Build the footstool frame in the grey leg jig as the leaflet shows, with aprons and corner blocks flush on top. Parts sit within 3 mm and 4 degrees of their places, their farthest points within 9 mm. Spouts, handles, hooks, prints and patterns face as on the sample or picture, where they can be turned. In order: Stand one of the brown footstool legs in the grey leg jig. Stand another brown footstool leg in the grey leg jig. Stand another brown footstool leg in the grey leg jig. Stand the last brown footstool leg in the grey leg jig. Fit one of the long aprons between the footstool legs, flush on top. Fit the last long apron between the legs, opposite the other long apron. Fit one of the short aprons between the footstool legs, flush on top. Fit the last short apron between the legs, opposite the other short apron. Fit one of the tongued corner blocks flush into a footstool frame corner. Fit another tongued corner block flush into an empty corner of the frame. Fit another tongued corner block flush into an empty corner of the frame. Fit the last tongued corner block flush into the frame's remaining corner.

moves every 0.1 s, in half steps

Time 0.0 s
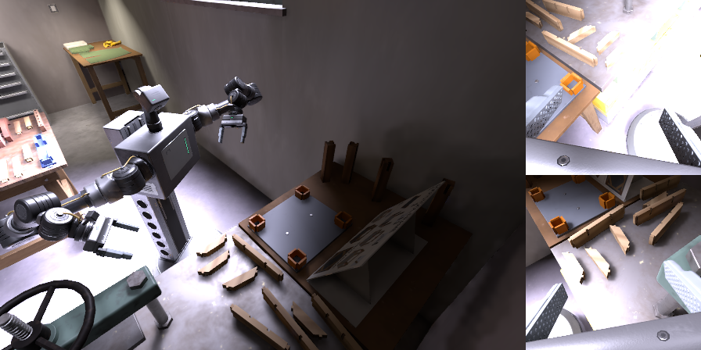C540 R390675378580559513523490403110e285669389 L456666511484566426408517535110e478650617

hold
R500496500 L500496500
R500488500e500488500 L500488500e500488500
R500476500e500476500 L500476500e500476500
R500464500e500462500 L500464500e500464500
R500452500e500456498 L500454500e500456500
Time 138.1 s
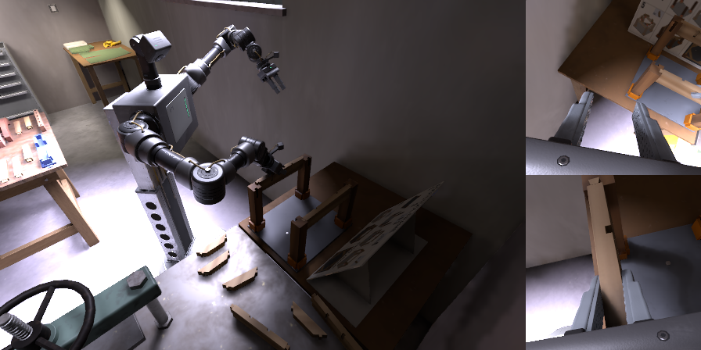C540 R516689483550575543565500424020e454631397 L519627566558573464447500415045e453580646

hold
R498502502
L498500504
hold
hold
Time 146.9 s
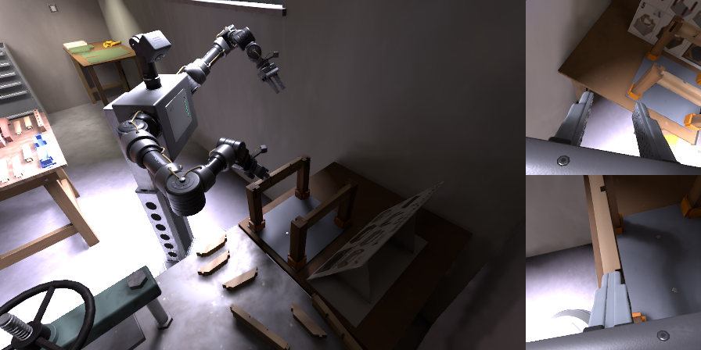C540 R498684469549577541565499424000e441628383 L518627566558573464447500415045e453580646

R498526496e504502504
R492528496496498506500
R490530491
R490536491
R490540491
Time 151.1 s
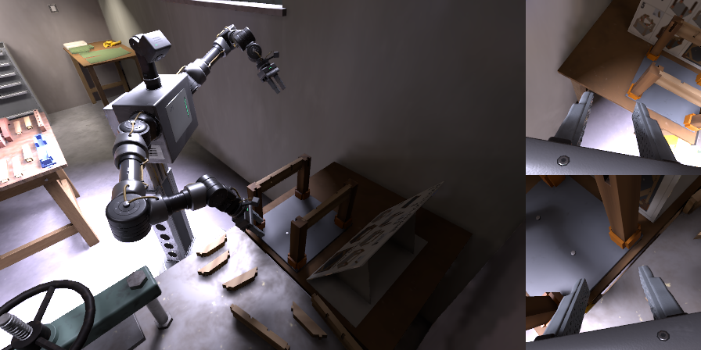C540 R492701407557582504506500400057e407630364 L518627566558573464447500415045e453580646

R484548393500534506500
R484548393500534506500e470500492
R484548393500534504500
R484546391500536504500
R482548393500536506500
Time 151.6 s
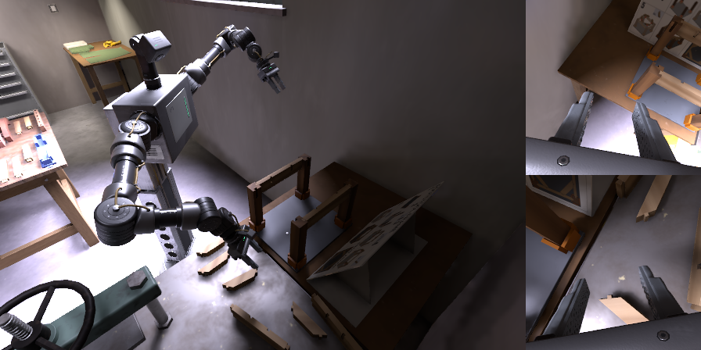C540 R488712381552584488477500403057e399631362 L518627566558573464447500415045e453580646

R484548393500534506500
R482548393502534506500
R484548395502534504500
R484546397502534504500
R485542405502530504500
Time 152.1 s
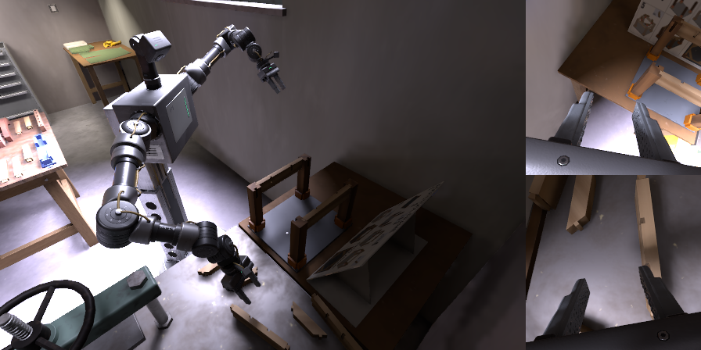C540 R484724355543587476451500413057e398634362 L518627566558573464447500415045e453580646

R487536417500522502500
R489530437500514502500
R492520456
R495510476
hold
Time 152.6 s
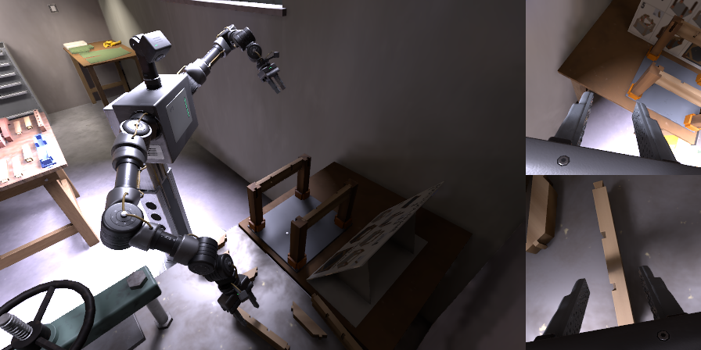C540 R482730343540588473443500418057e400637363 L518627566558573464447500415045e453580646

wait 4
R500498500
hold
hold
hold
R506516496
R513534491e526516509
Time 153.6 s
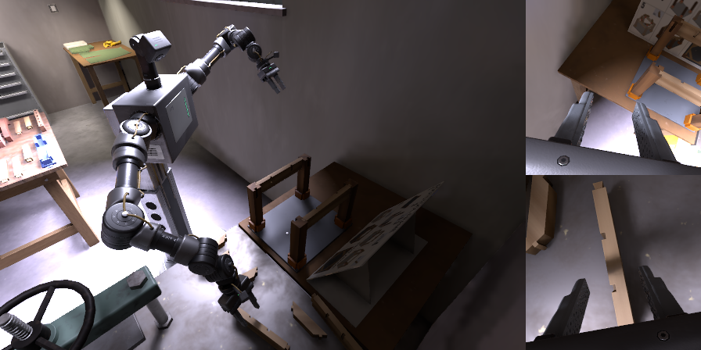C540 R482731342540587472443500418057e400637363 L518626566558573464447500415045e453580646

R519552485e539522514
R523558483500502500500e545532519
R525556483
R523550485
R517538487
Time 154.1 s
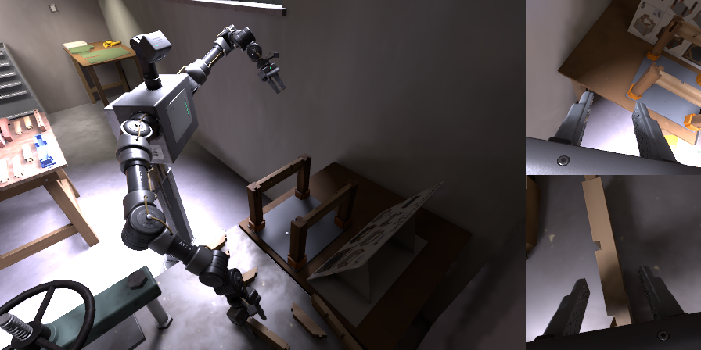C540 R488744338540588472443500418057e410645368 L519627566558573464447500415045e453580646

R512528493
hold
R502506498
hold
R500500500500500500460
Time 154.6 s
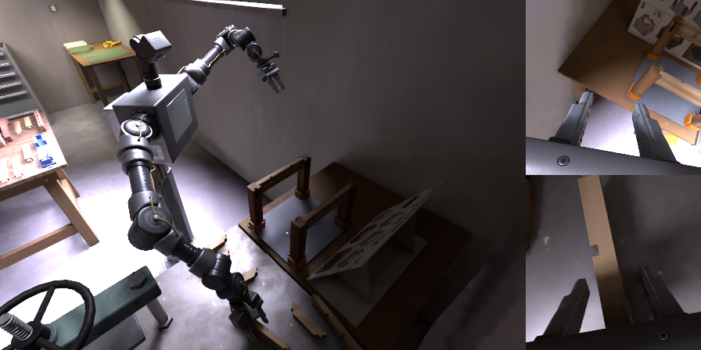C540 R489747337540587472443500418057e413648370 L518627566558573464447500415045e453580646

R500498502500500500460
R500498500500500500460
R500498500500500500460
R500500500500500500470
hold
hold
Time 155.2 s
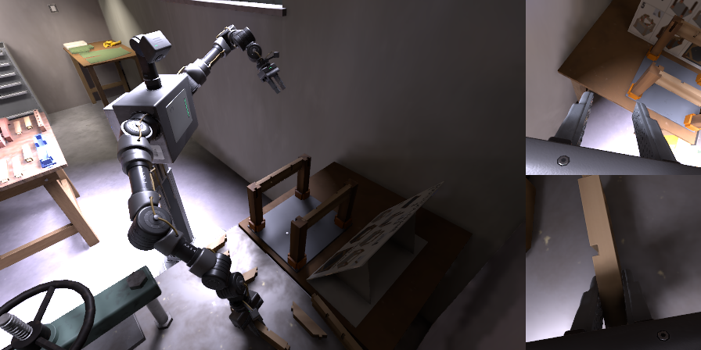C540 R489747337540588472443500418021e413648370 L518627566558573464447500415045e453580646

hold
R500482502
R498462506
R497438522
R491428546500502500500
R490426568500506500500
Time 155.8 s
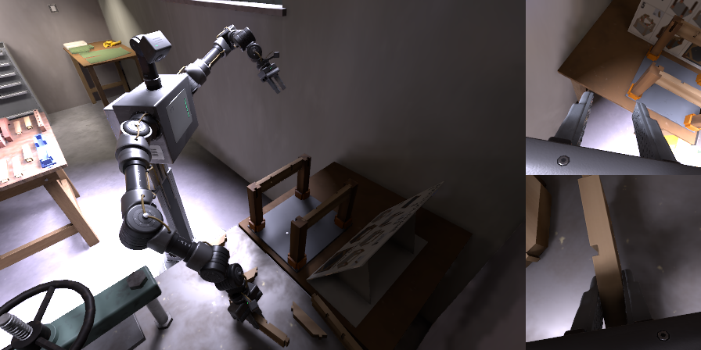C540 R488737342540587472442500418021e408642366 L519627566558573464447500415045e453580646

R489428582500508500500
R489434588500508500500
R489436590500506502500
R489436592500508502500
R493436594502508500500
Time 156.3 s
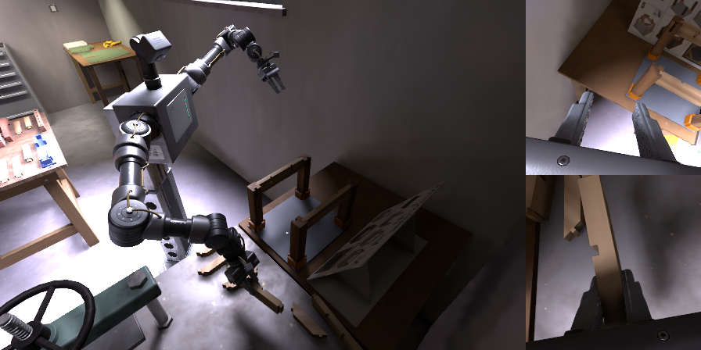C540 R485721362538587469437499422021e405635364 L518627566558573464447500415045e453580646

R497434594502508500500e537478510
R501436592500508502500
R507434593500508502500e571470524
R513436593500508502500e584456531
R519434591500508502500e596434539
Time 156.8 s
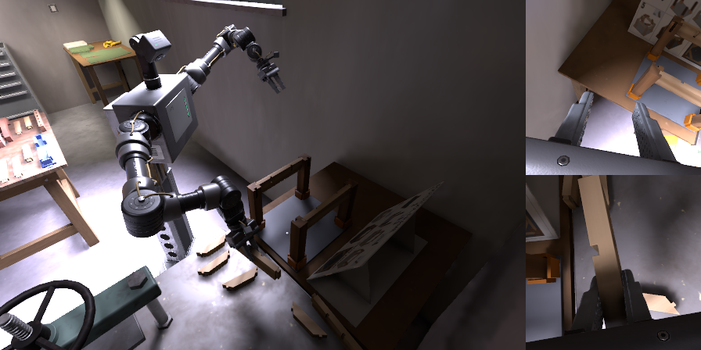C540 R486705384536587467433500426021e418628368 L518626566558573464447500415045e453580646

R523434589500508502500e599422552 Le500500498
R529432588500508500500e599412564
R533434586500508500500e592400573
R537436584500508502500e586396583
R541434582500508502500e575396590
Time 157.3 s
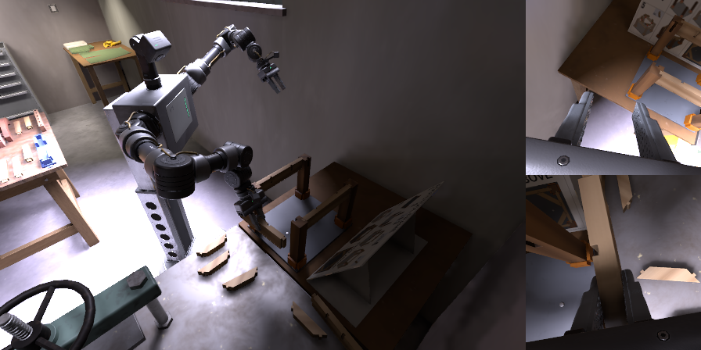C540 R493689405534587465428500430021e440607383 L518627566558573464447500415045e453580646

R543434583500508500500e565394600
R544438581500508500500e552396605
R540450576500506500500e542410605
R536466568500504500500e535434594
R525494547e526470566
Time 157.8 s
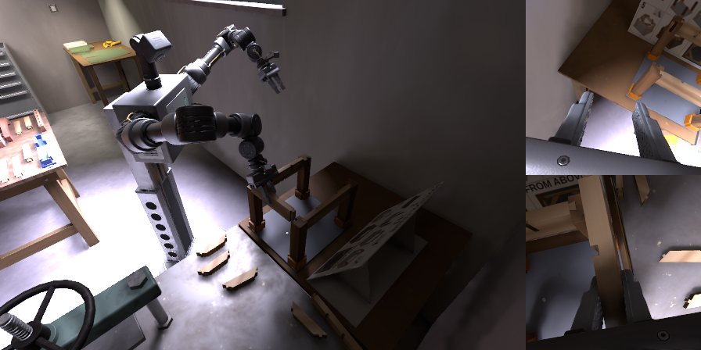C540 R503676424532587463424500435021e453584407 L518627566558573464447500415045e453580646

R515514525
R506520508
hold
hold
hold
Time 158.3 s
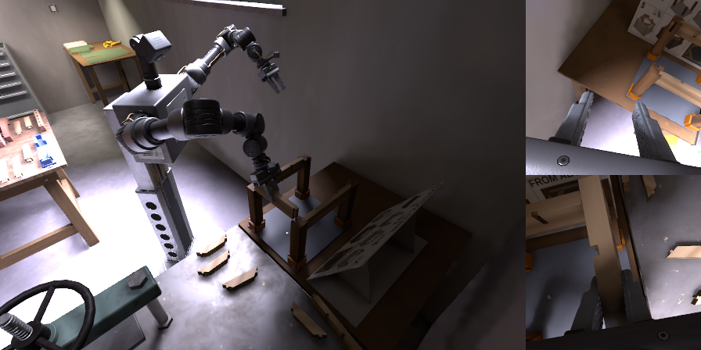C540 R506679427532588463424500435021e455585412 L519627565558573464447500415045e453580646

hold
hold
hold
R498504500
R496506500
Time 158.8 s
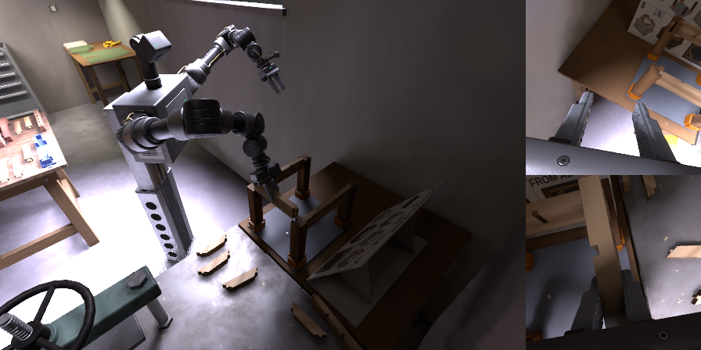C540 R506679428532587463424500435021e456585412 L519627566558573464447500415045e453580646

R496508502
R498510502
R500512500
R500510500
R500512500
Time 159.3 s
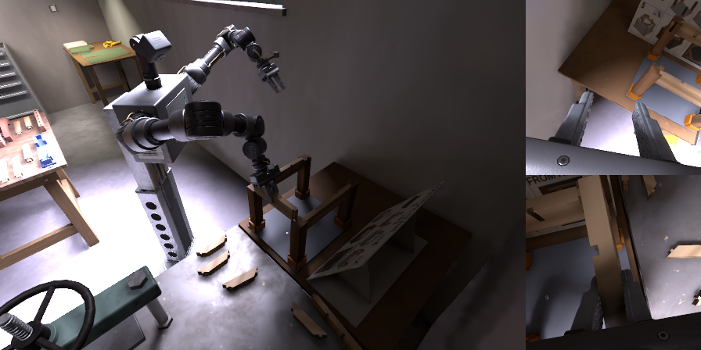C540 R505681428532587463424500435021e456586412 L518627566558573464447500415045e453580646

R498514502502500502500
R498520502
R498524502
R496526502
R498520502
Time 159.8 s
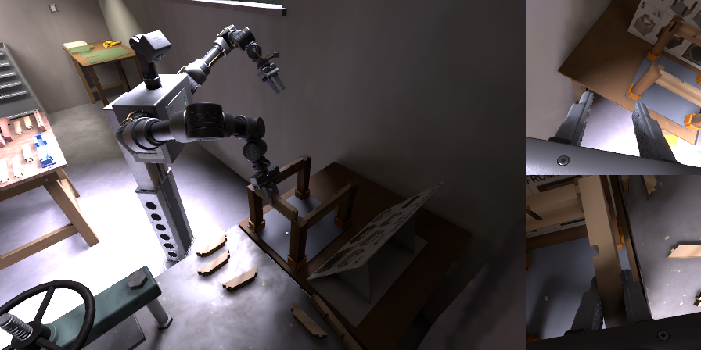C540 R506683427532587463424500435021e457588412 L518627566558573464447500415045e453580646

R496524502
R496526502
hold
hold
hold
